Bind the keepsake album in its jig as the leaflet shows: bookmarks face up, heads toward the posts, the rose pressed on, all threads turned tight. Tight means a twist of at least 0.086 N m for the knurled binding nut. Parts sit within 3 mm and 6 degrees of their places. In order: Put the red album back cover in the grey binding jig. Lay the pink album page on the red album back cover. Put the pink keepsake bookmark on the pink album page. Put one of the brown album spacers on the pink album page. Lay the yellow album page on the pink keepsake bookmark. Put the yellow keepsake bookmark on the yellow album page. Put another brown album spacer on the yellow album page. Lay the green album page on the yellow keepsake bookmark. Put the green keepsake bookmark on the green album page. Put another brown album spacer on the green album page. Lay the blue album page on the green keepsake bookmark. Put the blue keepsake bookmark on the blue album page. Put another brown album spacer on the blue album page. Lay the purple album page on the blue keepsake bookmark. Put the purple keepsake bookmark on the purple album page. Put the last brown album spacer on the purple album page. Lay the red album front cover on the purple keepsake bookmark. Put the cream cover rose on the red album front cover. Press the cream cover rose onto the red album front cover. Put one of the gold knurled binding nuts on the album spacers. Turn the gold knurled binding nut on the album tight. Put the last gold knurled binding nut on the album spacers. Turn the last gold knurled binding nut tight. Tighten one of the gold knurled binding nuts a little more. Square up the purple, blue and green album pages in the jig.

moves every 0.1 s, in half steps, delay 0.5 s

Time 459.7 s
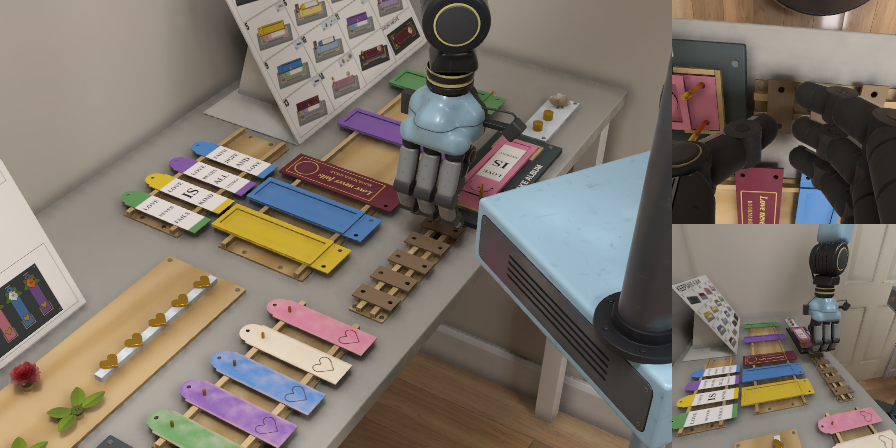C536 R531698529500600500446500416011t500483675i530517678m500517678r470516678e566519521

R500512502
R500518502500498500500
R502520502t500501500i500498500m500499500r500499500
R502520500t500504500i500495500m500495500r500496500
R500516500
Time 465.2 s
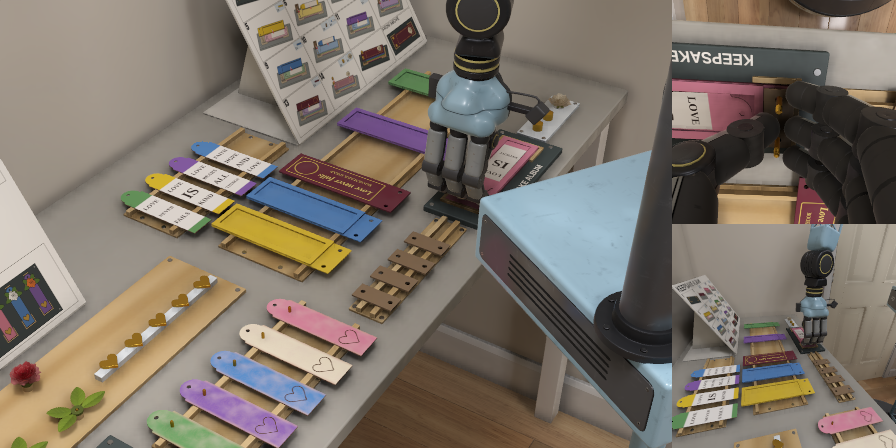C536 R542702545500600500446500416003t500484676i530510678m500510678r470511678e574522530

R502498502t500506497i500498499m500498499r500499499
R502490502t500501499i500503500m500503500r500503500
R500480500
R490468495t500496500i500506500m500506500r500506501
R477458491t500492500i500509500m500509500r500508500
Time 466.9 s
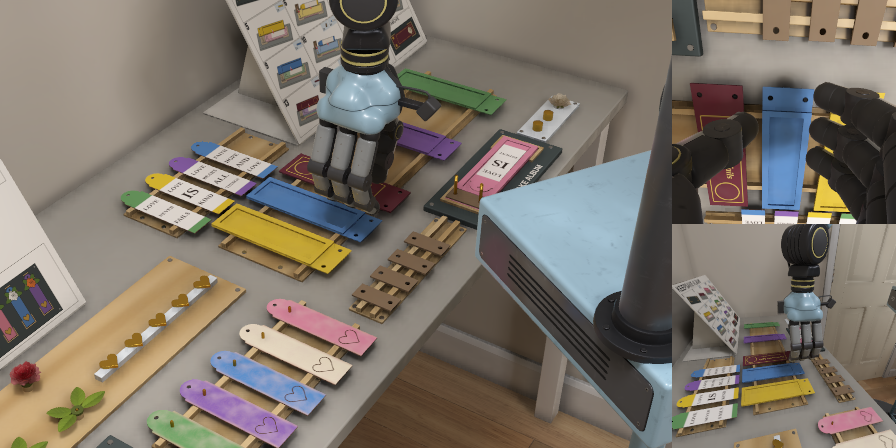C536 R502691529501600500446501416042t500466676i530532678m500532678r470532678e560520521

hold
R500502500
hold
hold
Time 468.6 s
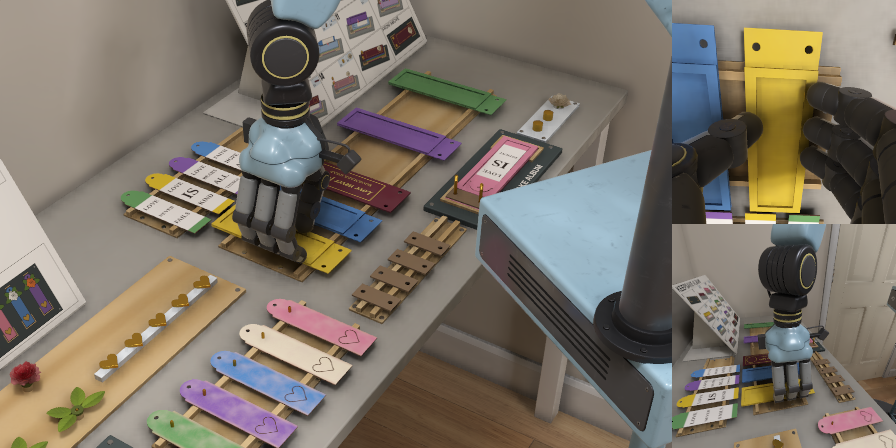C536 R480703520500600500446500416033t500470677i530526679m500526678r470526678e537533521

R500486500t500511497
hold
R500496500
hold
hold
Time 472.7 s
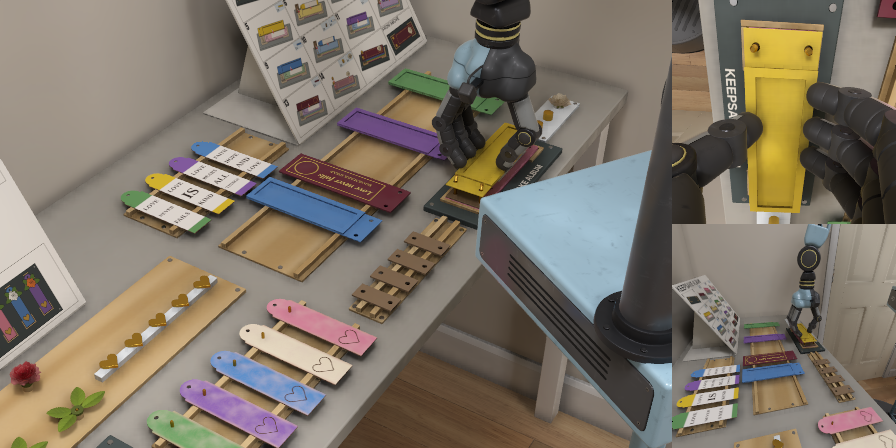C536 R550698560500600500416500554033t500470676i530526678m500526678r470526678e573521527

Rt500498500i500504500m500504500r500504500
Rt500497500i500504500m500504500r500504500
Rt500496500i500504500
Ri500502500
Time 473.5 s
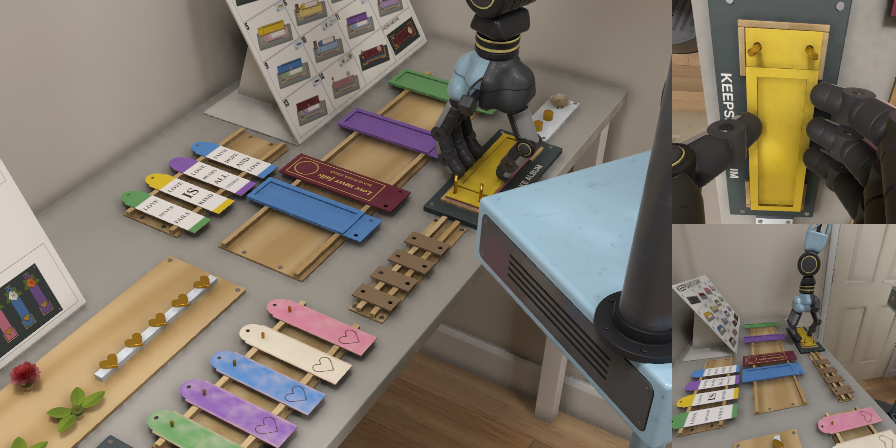C536 R550701559500600500416500554038t500468676i530530678m500530678r470530678e571522530

R454480495t500502500i500498500m500498500r500498500
R424488493500506500500t500505500i500495500m500495500r500495500
R400494492500512500500
R386500489500524500500t500505500i500495500m500495500r500495500
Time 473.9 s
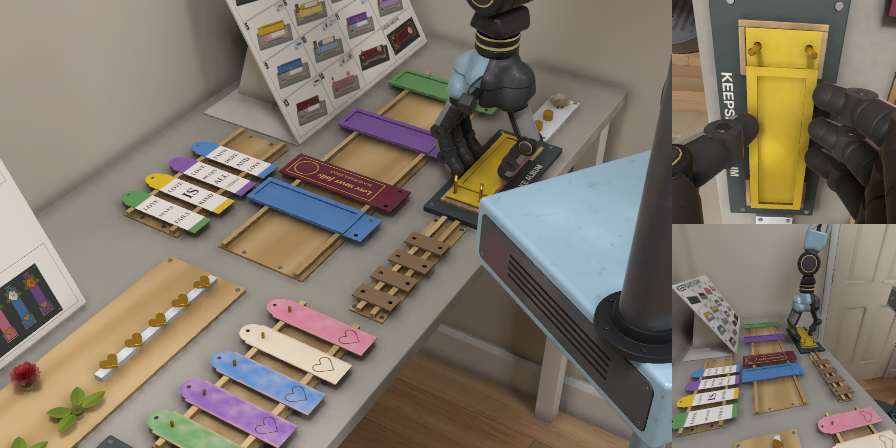C536 R550700559500600500416500554040t500467676i530531678m500530678r470530678e572521528

R382500489500534500500t500505500i500495500m500495500r500495500
R384500489500542500500t500501500i500500501m500499500r500499500
R382500489500548500500t500503499i500498500m500498500r500498500
R380500488500552500500t500501500
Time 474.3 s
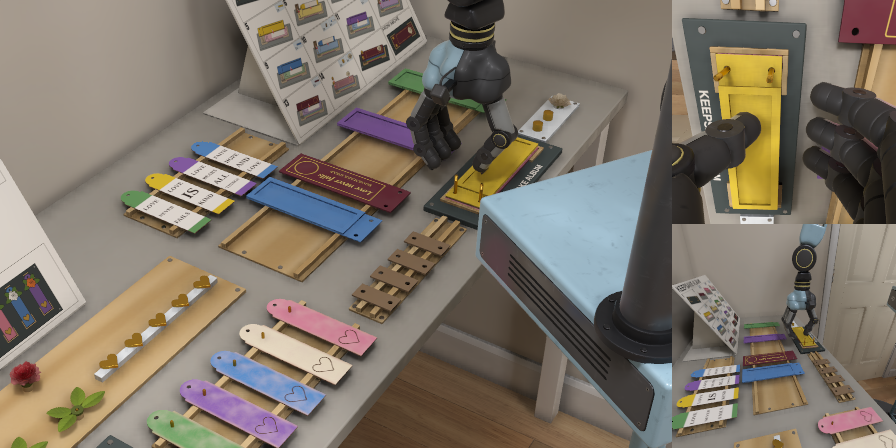C536 R538697558500600500418500557035t500470676i530528678m500528678r470528678e568520525

R380500490502556500500m500499500r500499500
R380500488502560500500t500505499i500497499m500498499r500498499
R376500488502564500500t500508498i500495499m500496499r500496499
R373500488500570500500t500499500i500500501m500501500r500501500
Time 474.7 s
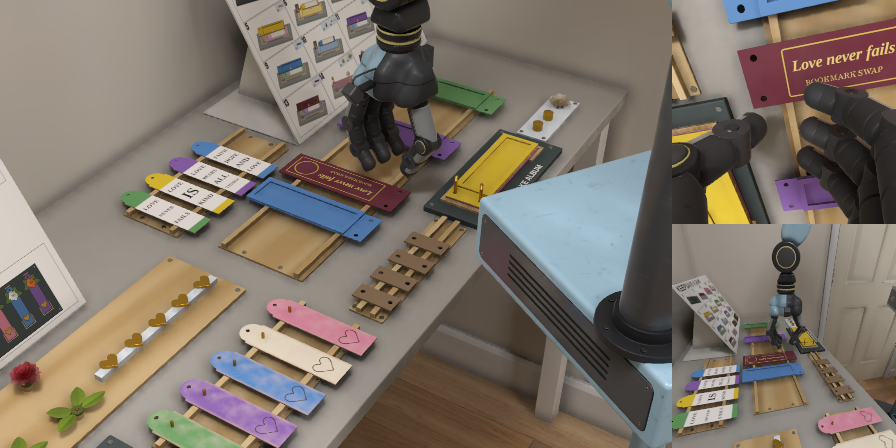C536 R514697556500600500435500576027t500474676i530524678m500524678r470524678e552524520

R369500488500574502500t500501500i500499500m500499500r500499500
R373502488502574502500t500497502i500501501m500501501r500501501
R382502489502572500500t500499501
R406504490502562500500
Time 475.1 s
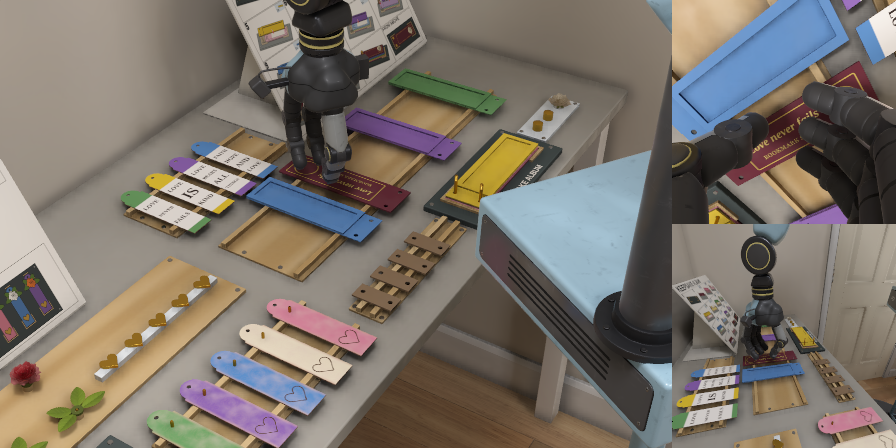C536 R488697553501600500472500596023t500476675i530522678m500522678r470522678e534529512

R430508494502548502500
R462508498502530502500
R484508499500516502500
hold
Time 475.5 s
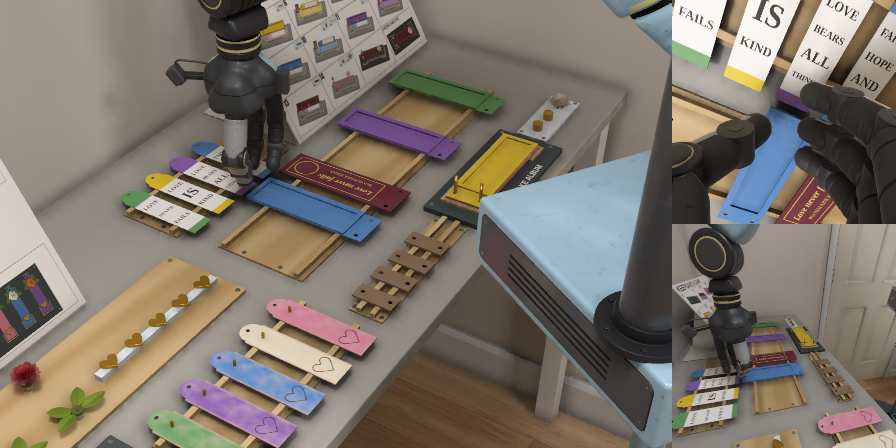C536 R461697550501600499525501597021t500477676i530521678m500522678r470522678e517538501

hold
hold
hold
R500504500
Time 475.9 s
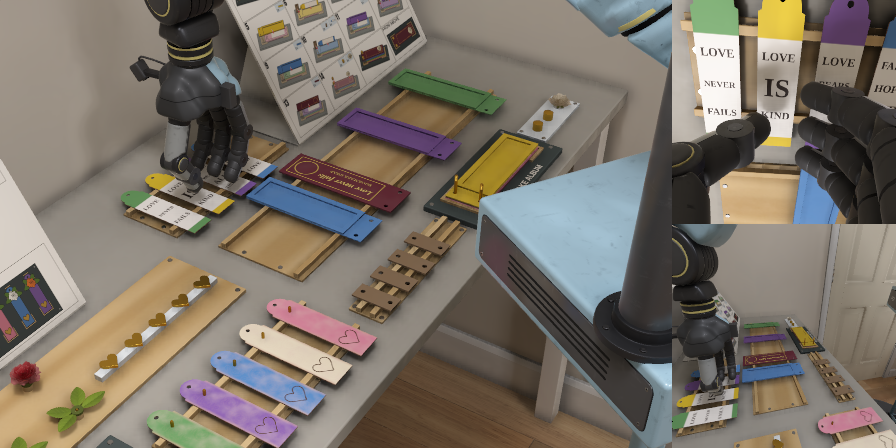C536 R448699549500600500553500585022t500477676i530521679m500522678r470522678e506546494

R500510498
R500518496502498500500
R500520496t500502500i500497500m500498500r500498500
R500518496t500505500i500494500m500495500r500495500
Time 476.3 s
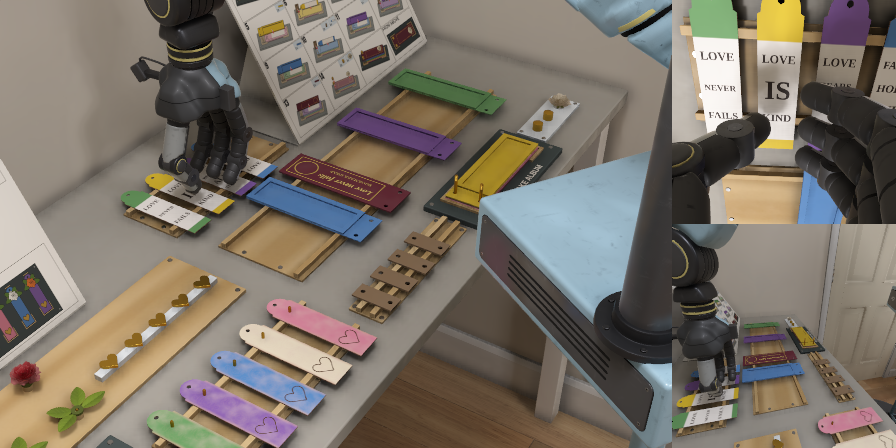C536 R448699549500600499554501584022t500477676i530521679m500522678r470522678e506546494

R500514500m500495500r500495500
R500508500t500501500i500498500m500499500r500499500
R500504500t500503499i500497499m500498499r500498499
hold
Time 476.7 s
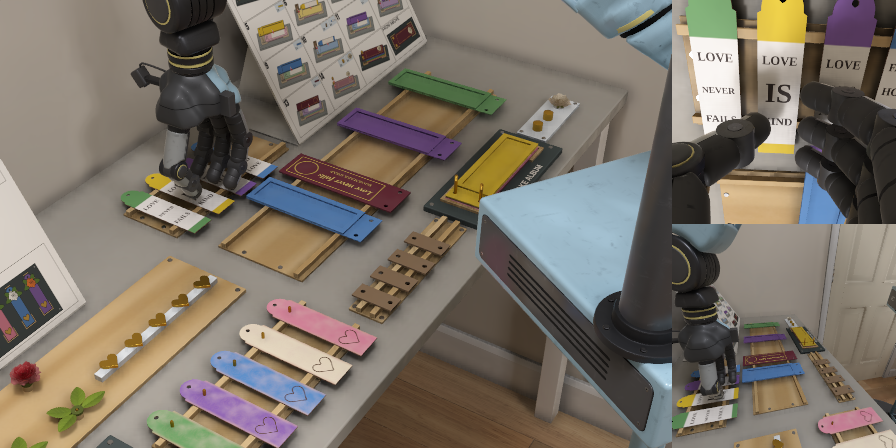C536 R448702549500600500554500584022t500477676i530521679m500522678r470522678e505547495

R500502500
R500498500
R500492500
R500488500
R500486500
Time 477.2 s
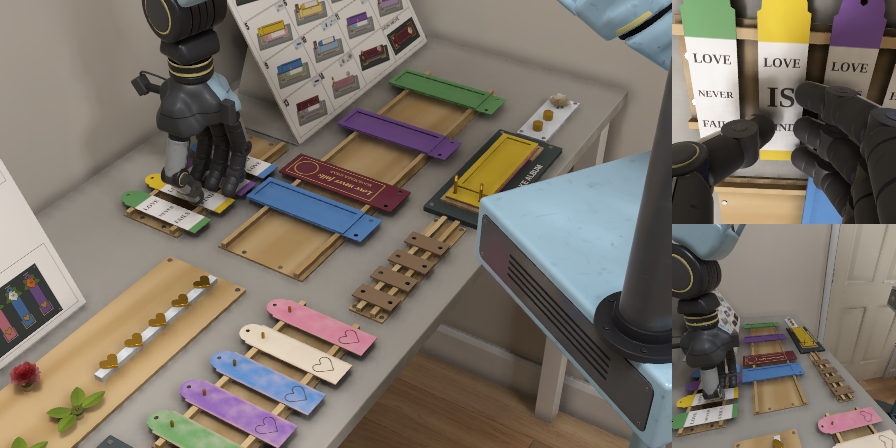C536 R448704548500600500554500584014t500480676i530517679m500518678r470518678e504549495

hold
R500496500
hold
hold
R502492500
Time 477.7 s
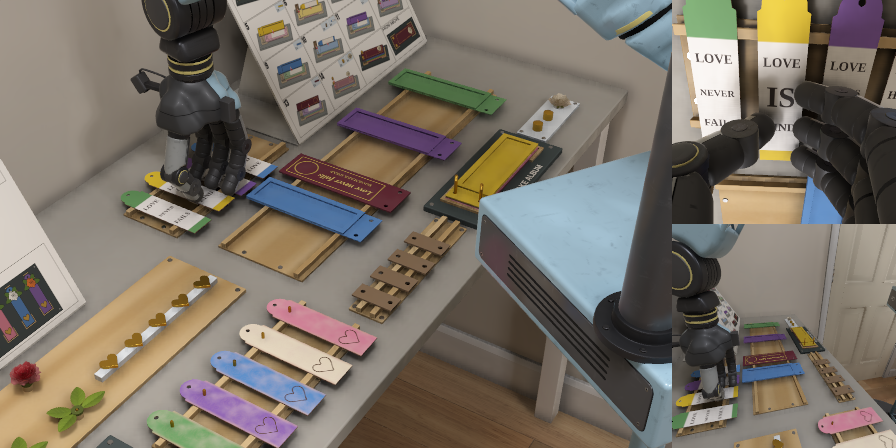C536 R448703548500600500554500584014t500480676i530517678m500517678r470518678e505548495

R506482500
R522474505
R541474511
R569482516
R593490520
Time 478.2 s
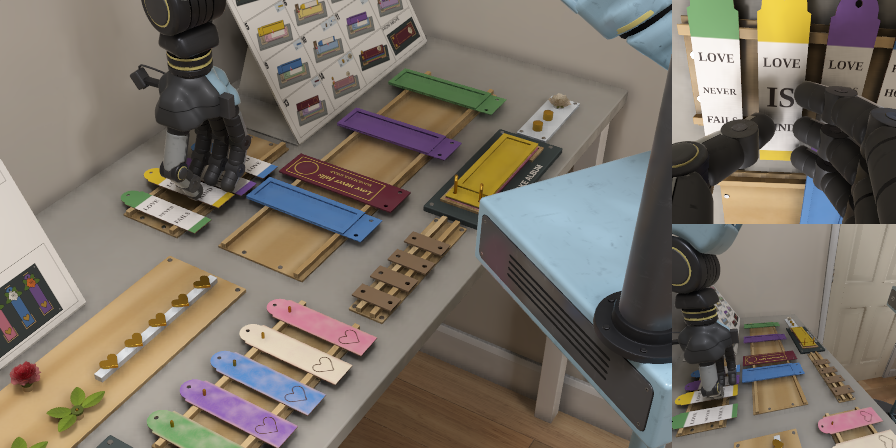C536 R448701548500600500554500584014t500480676i530517678m500517678r470518678e505547494

R617496525
R632498528498496498500
R644500531498484498500
R650500533500470500500
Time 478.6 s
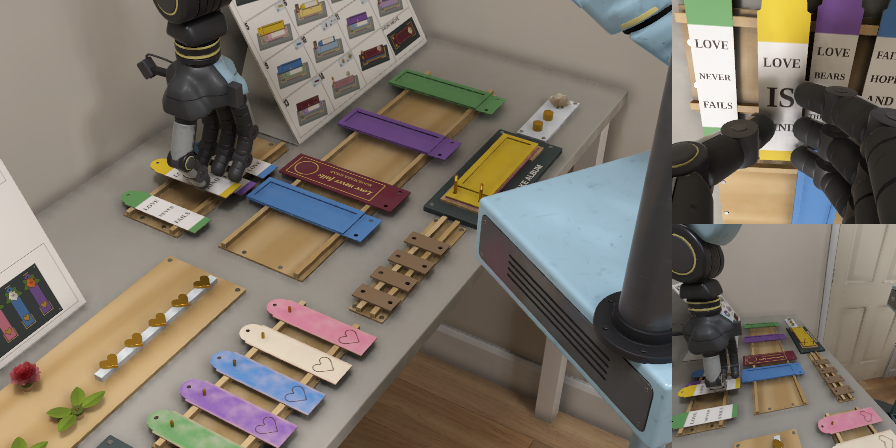C536 R454697550500600500554500584014t500480676i530517678m500517678r470518678e511541495

R640500531500460500500
R625498526498454500500
R613500523498450498500
R607500523500448498500
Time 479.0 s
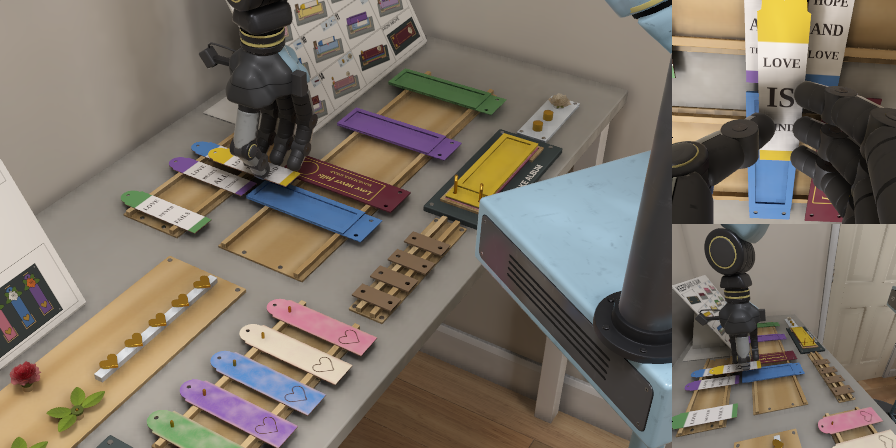C536 R475696555500600500553500585014t500480676i530517678m500517678r470518678e519535500

R601500522500446500500
R599500522498444500500
R597500522498442498500
R593498520500440498500
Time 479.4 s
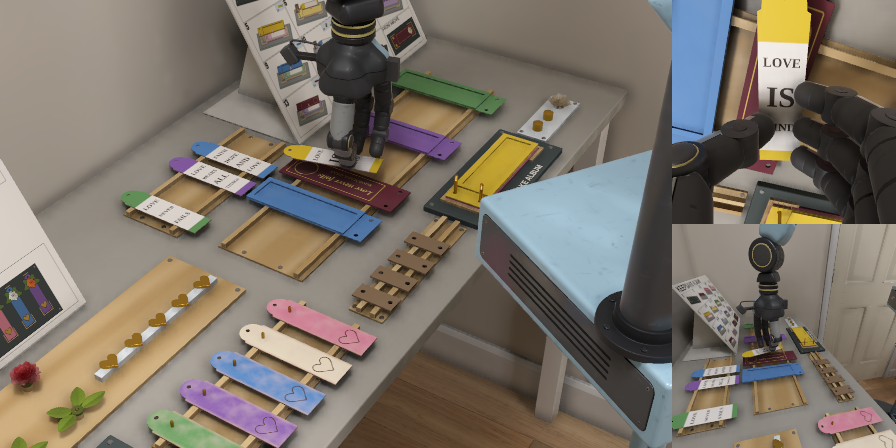C536 R504696561499600500528500596014t500480676i530517678m500517678r470518678e537527511

R589500518500440500500
R587500519500438500500
R585502519498436500500
R573506517498440500500
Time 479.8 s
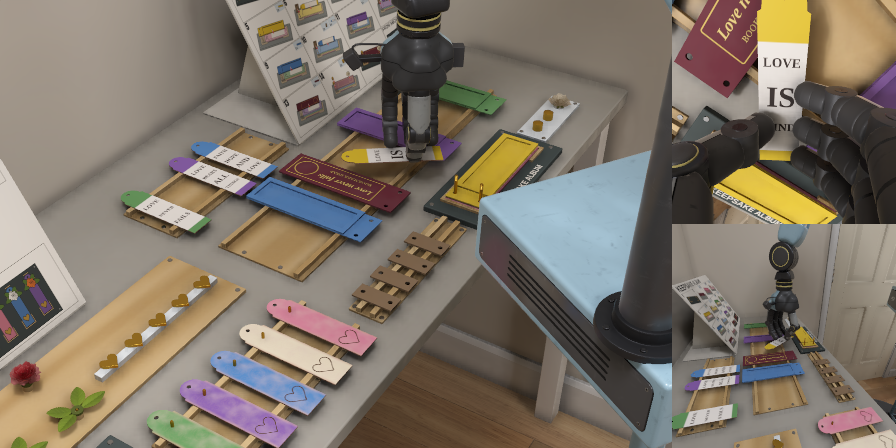C536 R529696567499600500483500599014t500480676i530517678m500517678r470518678e556523522

R559514514500448500500
R540516508500460500500
R518514503500478500500
R506510500500492498500
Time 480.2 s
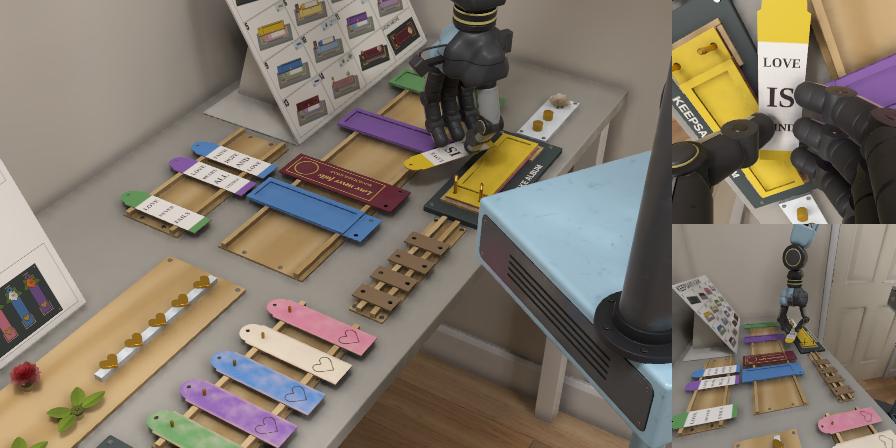C536 R545696570500600500447500585014t500480676i530517678m500517678r470518678e568522527

hold
hold
R500500500500500500500
hold
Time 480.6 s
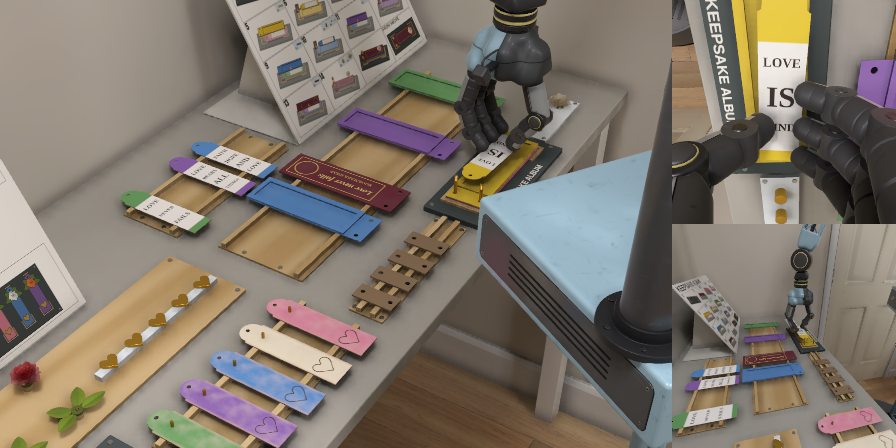C536 R558698573500600500419500558014t500480676i530517678m500517678r470518678e580523533

hold
R500502500
R502504502500500502500
R502506502
